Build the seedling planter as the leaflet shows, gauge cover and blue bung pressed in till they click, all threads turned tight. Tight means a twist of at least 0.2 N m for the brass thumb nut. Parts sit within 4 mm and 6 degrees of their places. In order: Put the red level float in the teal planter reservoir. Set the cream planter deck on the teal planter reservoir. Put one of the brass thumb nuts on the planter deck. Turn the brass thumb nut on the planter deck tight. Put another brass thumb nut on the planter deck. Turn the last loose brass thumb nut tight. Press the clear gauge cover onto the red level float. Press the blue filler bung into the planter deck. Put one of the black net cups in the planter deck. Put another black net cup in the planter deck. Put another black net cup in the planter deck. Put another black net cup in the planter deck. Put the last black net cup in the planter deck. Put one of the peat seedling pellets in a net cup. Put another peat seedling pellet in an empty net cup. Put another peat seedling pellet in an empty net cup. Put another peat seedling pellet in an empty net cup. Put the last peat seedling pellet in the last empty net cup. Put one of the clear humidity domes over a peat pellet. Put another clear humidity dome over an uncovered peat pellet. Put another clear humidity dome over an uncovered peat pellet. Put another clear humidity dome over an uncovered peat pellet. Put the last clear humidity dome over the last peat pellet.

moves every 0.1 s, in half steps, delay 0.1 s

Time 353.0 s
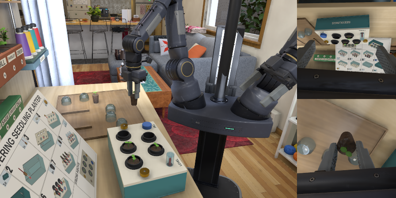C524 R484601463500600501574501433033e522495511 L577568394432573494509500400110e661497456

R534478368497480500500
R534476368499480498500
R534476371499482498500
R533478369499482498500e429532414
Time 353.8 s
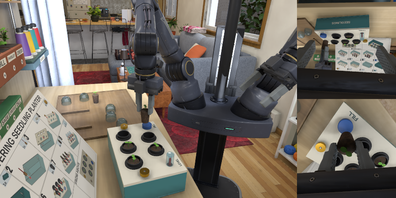C524 R499592406500600501590500456033e493507477 L577568393432573494509500400110e661498456

R513490460
R504496486
hold
hold
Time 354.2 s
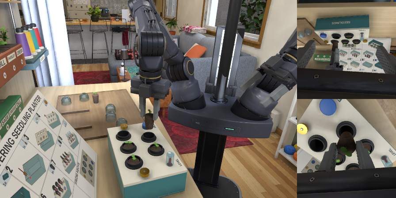C524 R501590398500600501592501460033e492509472 L577568394432573494509500400110e661498456

hold
hold
R500498503
R501498504
R501498504
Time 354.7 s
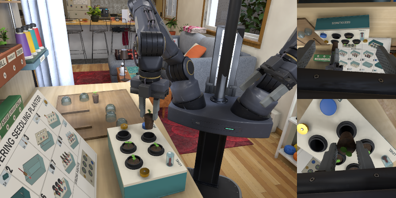C524 R501590398500600501592500460033e492509472 L577568394432573494509500400110e661498456

hold
hold
R500518500
R500538500
R500552500
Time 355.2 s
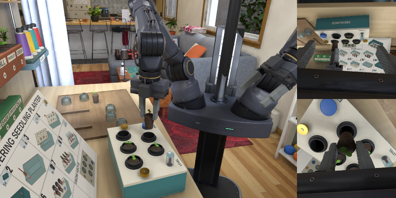C524 R501593398500600501592500460033e492509471 L577568394432573494509500400110e661498456

R500552503
R500546503
R501540502
R501530502
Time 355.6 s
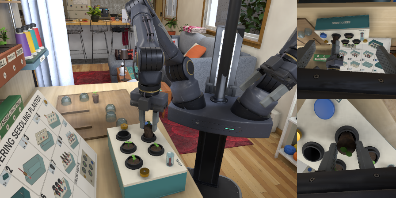C524 R501603398500600501592500460033e490512468 L577568393432573494509500400110e661498456

R501522502500500500511
R501510502
R501502502
hold
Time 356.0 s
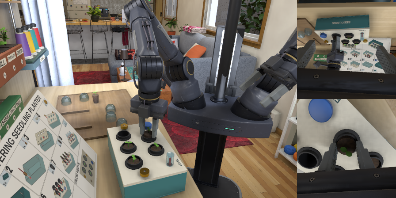C524 R501607398500600501592500460037e489513467 L577568394432573494509500400110e661498456

hold
hold
hold
hold
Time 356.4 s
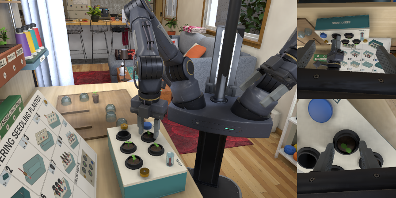C524 R501607398500600501592500460044e489513467 L577568394432573494509500400110e661498456

R497470508
R489444520500500500504
R468450554499504498500
R445476587500510500500
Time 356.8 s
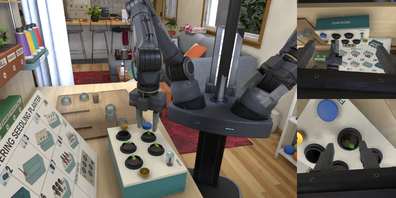C524 R499600401500600501592500460044e491511470 L577568393432573494509500400110e661498456

R431498607500512500500
R429506611500512500500
R430512612500512500500
R432512611500512500500
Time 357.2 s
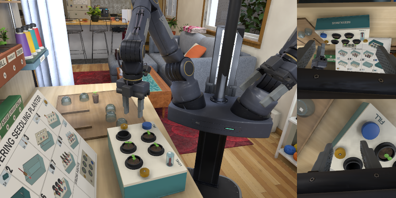C524 R485600422500600500588500452048e495504488 L577568394432573494509500400110e661498456

R430512612501512502500
R429512614501512502500
R431512610500512500500
R431510610500512500500
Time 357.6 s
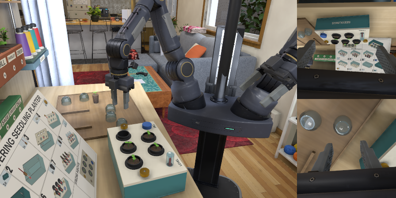C524 R468603447500600500583500444048e504499500 L577568394432573494509500400110e661498456

R431510610501512502500
R430510612501512502500
R429512611500512500500
R431512610500510500500
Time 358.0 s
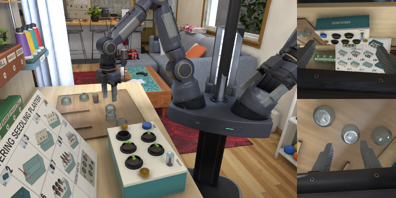C524 R455605467500600500578500438048e506499502 L577568394432573494509500400110e661498456

R429512614501512502500
R430512612501512502500
R432512605501510502500e458520510
R434510604501510502500
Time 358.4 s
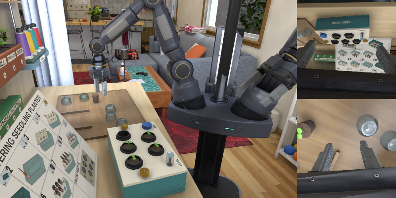C524 R438608492500600500572500431048e499502503 L577568394432573494509500400110e661498456

R446508588500510500500
R459506566500508500500
R477502535
hold
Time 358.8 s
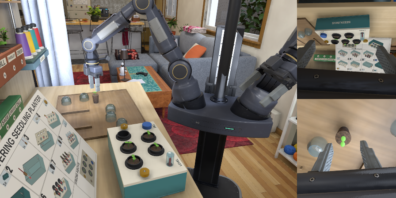C524 R429610506501600500568499427048e492506505 L577568394432573494509500400110e661497456

R501498502
hold
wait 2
R502498499
R503498497
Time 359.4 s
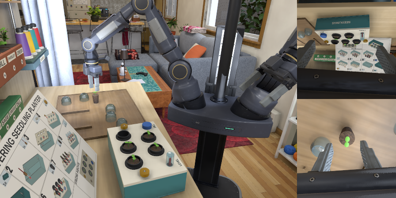C524 R429610507500600500568500427048e492506505 L577568394432573494509500400110e661497456

hold
hold
hold
R501522502
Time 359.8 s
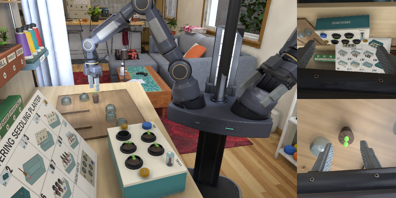C524 R429610506500600500569500427048e493506505 L577568394432573494509500400110e661497456

R501544502
R504548502
R503536500
R501518502
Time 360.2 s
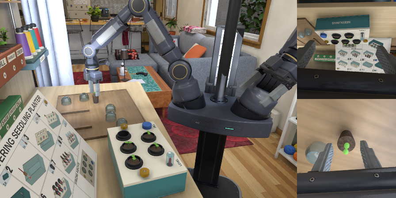C524 R429618506500600500569500427048e489508505 L577568394432573494509500400110e661497456

hold
hold
R503498500500500500497
R503498500500500500496
hold
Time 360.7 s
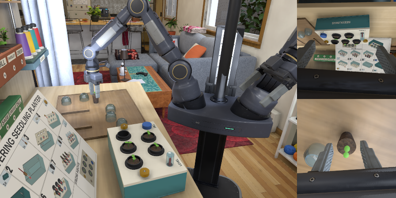C524 R429620506500600500569500427048e488509505 L577568394432573494509500400110e661497456

R501498502500500500497
hold
R503498500500500500497
hold
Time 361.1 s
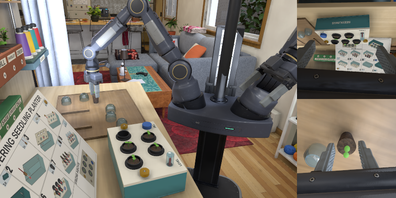C524 R429620506501600500568500427039e488509505 L577568394432573494509500400110e661497456

R502498499500500500497
R500498500
R501498502500500500497
hold
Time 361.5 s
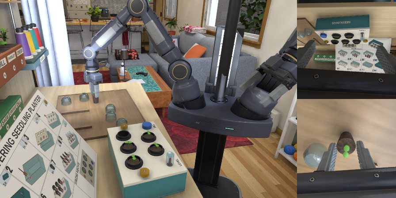C524 R429619506501600500569500427033e488509505 L577568394432573494509500400110e661497456

R501498502501500502497
hold
hold
R503498500500500500496
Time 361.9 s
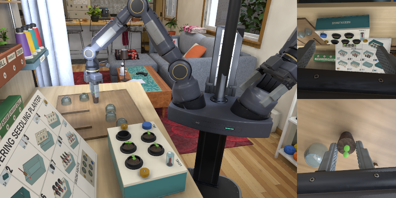C524 R429619506500600501569501427033e488509505 L577568394432573494509500400110e661497456

R503498500500500500509
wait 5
R506468492
R513440478
R527438442498496501500
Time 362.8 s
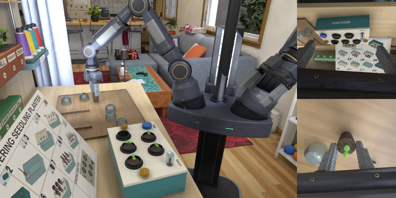C524 R430614504500600501568501427033e491506504 L577568394432573494509500400110e661497456

R544454407499494498500
R556468384500492500500
R557474382500492500500
R557476382499492498500
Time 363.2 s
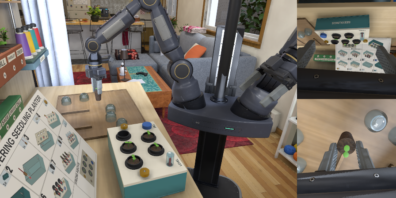C524 R439607486500600501572501430033e499502502 L577568394432573494509500400110e661497456

R556474381499494498500
R554476382500494500500
R556476381500492500500
R556476381499492498500
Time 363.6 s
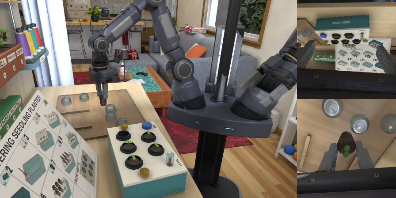C524 R452601458500600501576501435033e502500500 L577568394432573494509500400110e661497456

R557476380499494498500
R556476381499494498500
R556476381498492501500
R556476384498492501500
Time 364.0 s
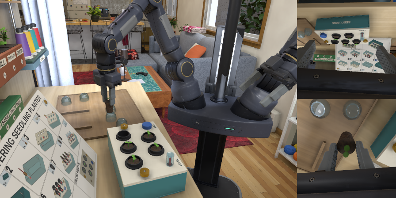C524 R463597434500600501579500438033e497502494 L577568394432573494509500400110e661497456

R556476381498494501500e463524448
R554476382499494498500
R552476389499494498500
R547480404500494500500
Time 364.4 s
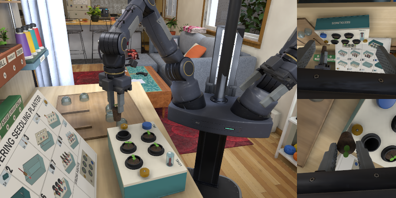C524 R473593412500600501581500442033e492506485 L577568393432573494509500400110e661498456

R537484429498496501500
R520492465
R506496489
hold
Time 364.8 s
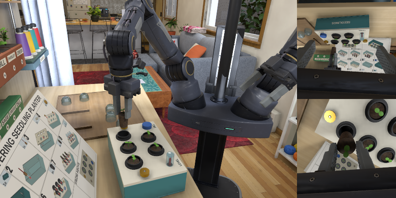C524 R480590400500600500583500444033e490510474 L577568394432573494509500400110e661498456

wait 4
R500498503
hold
hold
hold
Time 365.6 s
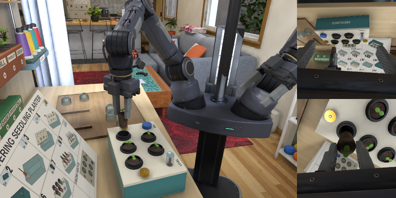C524 R479590400500600500583500444033e489510475 L577568394432573494509500400110e661498456

R500518503
R500540503
R500552503
R501552502
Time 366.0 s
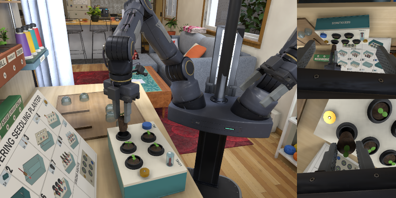C524 R479595400500600500582500443033e489511474 L577568394432573494509500400110e661498456

R501546502
R501540502
R501530502
R501522502500500500511
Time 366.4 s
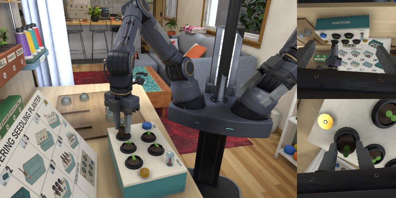C524 R479605400500600500583500444033e487513471 L577568394432573494509500400110e661498456

R501512502
hold
hold
hold
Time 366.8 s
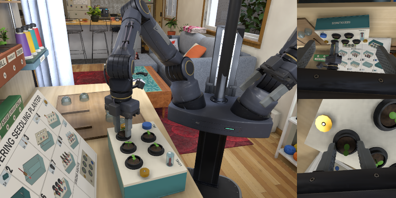C524 R479607400500600500583500444044e486514470 L577568394432573494509500400110e661498456

hold
hold
hold
R501470507
R498446520500500500520
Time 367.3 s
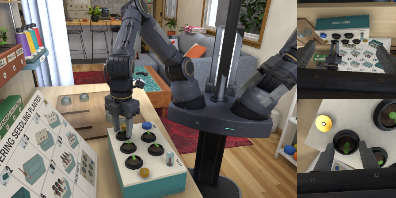C524 R479607400500600500583500444044e486513471 L577568394432573494509500400110e661498456

R493448551
R489476583
R487496601
R485508605
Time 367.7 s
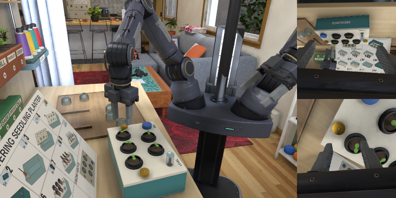C524 R477599412500600500583500444063e492506484 L577568394432573494509500400110e661498456

R485512605
R485514605
R486516604
R487522595
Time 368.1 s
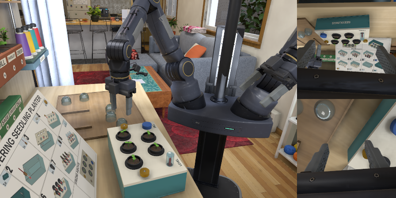C524 R474602431500600500583500444064e497502493 L577568394432573494509500400110e661498456

R490534572
R495542541
R499532517
R500512506
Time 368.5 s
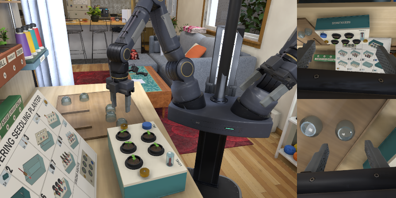C524 R472609446500600500583500444064e501501498 L577568394432573494509500400110e661498456

hold
hold
R501524502
R501550502
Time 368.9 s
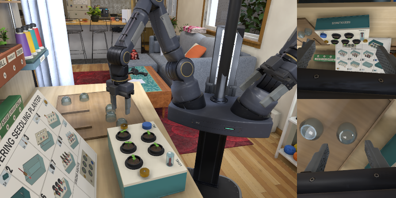C524 R471610446500600500583500444064e501501498 L577568394432573494509500400110e661498456

R501564502
R501558502e457524481
R503546503
R503532503
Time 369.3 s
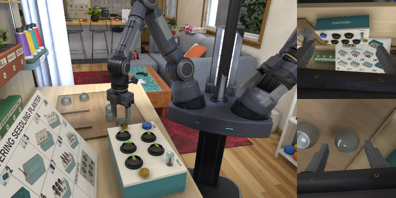C524 R471622446500600501583500444064e493505493 L577568393432573494509500400110e661498456

R501516502
hold
R501498502
R501498502500500500497
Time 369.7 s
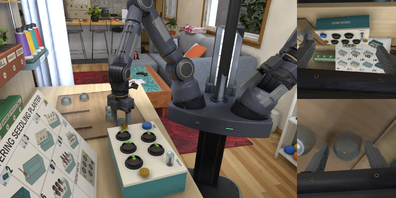C524 R471626446500600500583500444064e490507492 L577568394432573494509500400110e661498456

hold
hold
R501498502500500500497
hold
R501498502500500500497
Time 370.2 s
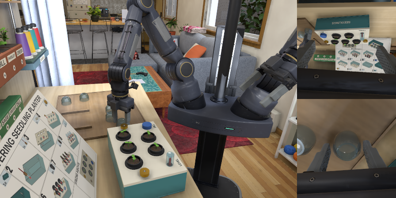C524 R471626446500600501583500444058e490507492 L577568394432573494509500400110e661498456

hold
R501498502500500500497
hold
R501498502500500500497
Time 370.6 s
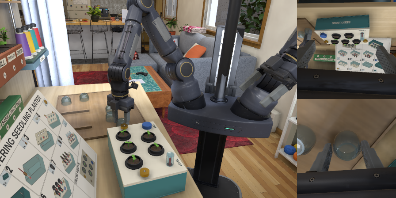C524 R471626446500600501583500444052e490507492 L577568394432573494509500400110e661498456

hold
R501500502498500501497
hold
hold
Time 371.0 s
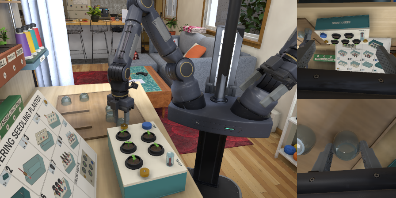C524 R471626446500600500583500444048e490507492 L577568394432573494509500400110e661497456

hold
hold
R501468502
R501436502
R503408500500500500500
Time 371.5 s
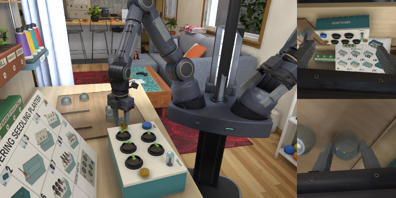C524 R471622446500600500583500444047e494504494 L577568393432573494509500400110e661498456

R503398495
R508406467500496500500
R515422437500492500500
R523456407500490500500
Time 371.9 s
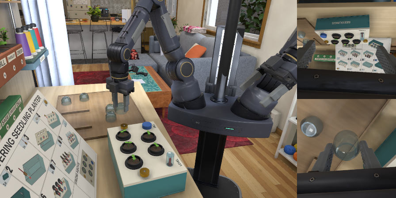C524 R473603442500600500584500445047e502500499 L577568394432573494509500400110e661498456

R527480384500488500500
R529496377502486499500
R529498375500486500500
R531498373500486500500
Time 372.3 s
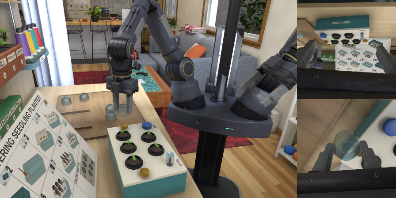C524 R478599418500600501588500453047e492506484 L577568393432573494509500400110e661498456

R532498375497488500500
R531498376497488500500e475550403
R529498380498488501500
R529498380500488500500
